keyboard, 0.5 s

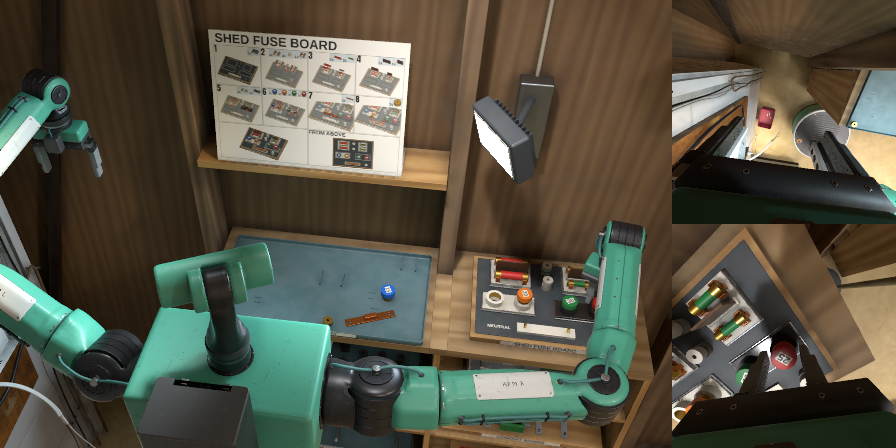R 585 1319 1102, 0 100 2, 82 1 -57, 42. L -606 1045 1276, 0 100 0, 99 0 -15, 110. Base. Camera 1387, -1 69 72, 100 2 0

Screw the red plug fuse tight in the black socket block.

R> r1 x40
